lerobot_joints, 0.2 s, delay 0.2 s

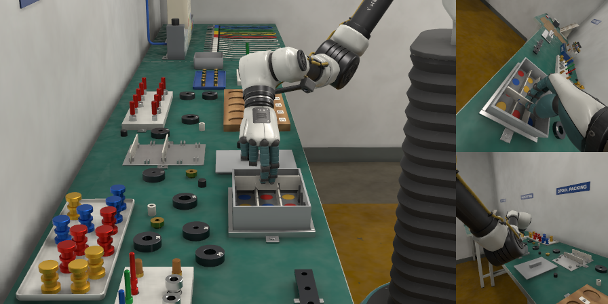R joints 24 26 83 42 -69 -28, 562 -356 60, 8 2 -100, 91 40 8, 0, tips 16 40 124, 24 53 125, 7 53 125, -10 43 56, -22 42 51. Torso joints 379. Base. Camera 1681 34 551, -86 -37 -35, -39 92 0
{"j1.pos": 23.6, "j2.pos": 25.6, "j3.pos": 83.4, "j4.pos": 42.3, "j5.pos": -69.0, "j6.pos": -27.9, "grip.pos": 0, "thumb_x.pos": 15.7, "thumb_y.pos": 39.8, "thumb_z.pos": 124.0, "index_x.pos": 23.9, "index_y.pos": 53.5, "index_z.pos": 124.9, "middle_x.pos": 6.8, "middle_y.pos": 53.1, "middle_z.pos": 125.3, "ring_x.pos": -9.8, "ring_y.pos": 43.0, "ring_z.pos": 55.6, "little_x.pos": -22.0, "little_y.pos": 42.2, "little_z.pos": 50.6, "t1.pos": 379.3, "forward.pos": 0.0, "left.pos": 0.0, "turn_left.pos": 0.0}

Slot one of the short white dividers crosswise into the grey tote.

{"j1.pos": 23.3, "j2.pos": 24.4, "j3.pos": 79.7, "j4.pos": 42.1, "j5.pos": -65.7, "j6.pos": -30.6, "grip.pos": 0, "thumb_x.pos": 17.2, "thumb_y.pos": 50.6, "thumb_z.pos": 120.1, "index_x.pos": 22.7, "index_y.pos": 49.0, "index_z.pos": 123.3, "middle_x.pos": 5.5, "middle_y.pos": 47.7, "middle_z.pos": 122.7, "ring_x.pos": -9.9, "ring_y.pos": 43.3, "ring_z.pos": 55.5, "little_x.pos": -21.3, "little_y.pos": 41.4, "little_z.pos": 51.4, "t1.pos": 379.2, "forward.pos": 0.2, "left.pos": 0.1, "turn_left.pos": 0.0}
